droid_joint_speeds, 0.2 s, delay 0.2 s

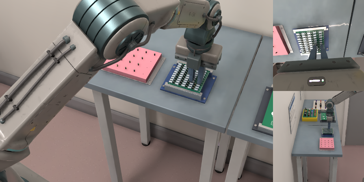R joints 33 48 26 84 -24 53 -9, 627 -170 849, 0 0 -100, 15 -99 0, 13. Torso joints 473. Camera -48 -481 1651, 52 40 -76, 56 -83 -5

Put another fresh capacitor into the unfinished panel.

[-0.34, -0.10, -0.34, 0.02, 0.26, -0.06, 1.22, 0.89, 0.000]
